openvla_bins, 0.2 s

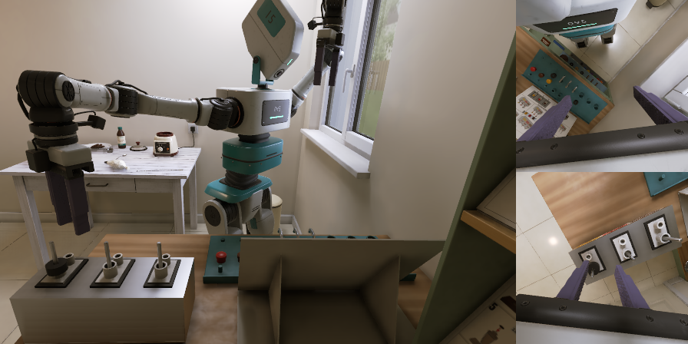R -377 103 537, -6 94 33, 87 21 -45, 54. L 246 -330 968, -5 94 33, 58 -24 78, 128. Base. Camera 539, 5 -94 -33

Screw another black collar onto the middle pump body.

159 126 150 129 102 118 107 128 128 128 128 128 128 255 128 128 128
